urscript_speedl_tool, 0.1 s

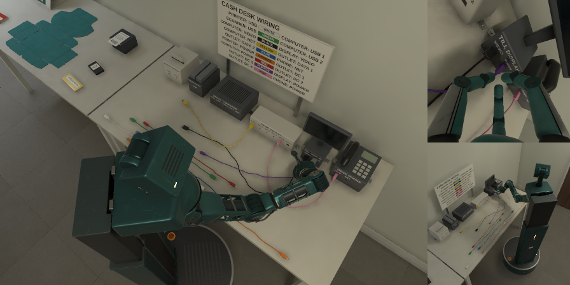R 404 1215 628, 46 67 58, 89 -37 -28, 16, tips 0 -17 152, 13 7 151, -15 9 152. Base. Camera 1292, -2 85 53, 100 3 0

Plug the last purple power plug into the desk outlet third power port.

speedl(in_tool([-0.001, 0.000, -0.007, 0.00, 0.00, 0.00]), a=5)
rq_move(223)
set_thumb([0.000, -0.006, 0.010])
set_index([0.000, 0.000, 0.000])
set_middle([0.000, 0.000, 0.000])
set_base([0.000, 0.000, 0.00])
